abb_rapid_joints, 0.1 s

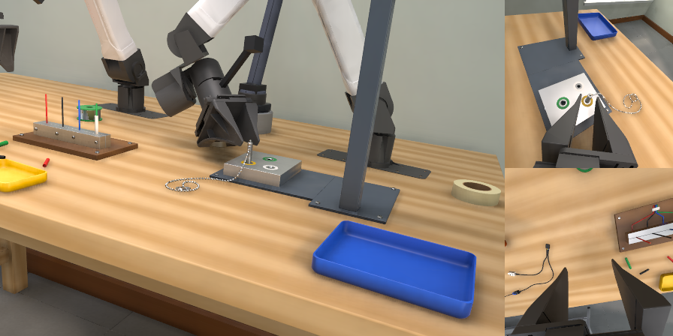R joints 2 28 70 85 91 -1, 398 -295 901, -6 -3 -100, -5 100 -2, 75. L joints 61 29 110 73 134 -47, 295 163 838, 42 68 -60, 85 -53 0, 25. Camera 890 495 993, -84 -45 -28, -49 86 9
T_ROB_R: MoveAbsJ [1.7,28.4,69.7,85.4,91.4,-1.0], vmax, fine, tool0;
T_ROB_R: g_MoveTo 75.0;
T_ROB_L: MoveAbsJ [61.4,29.3,110.4,73.3,134.0,-46.6], vmax, fine, tool0;
T_ROB_L: g_MoveTo 24.9;

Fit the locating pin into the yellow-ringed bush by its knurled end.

T_ROB_L: MoveAbsJ [62.8,27.8,107.1,78.7,133.3,-45.3], vmax, fine, tool0;
